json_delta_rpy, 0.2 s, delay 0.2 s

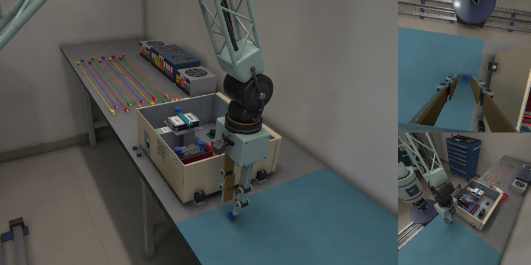R 737 -2 869, 0 0 -100, 0 100 0, 45. Base. Camera 282 -554 1512, 44 73 -52, 87 -49 5

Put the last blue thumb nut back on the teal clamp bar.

{"arm": {"position": {"x": 0.7, "y": 0.9, "z": -18.4}, "grip": 0.18}}
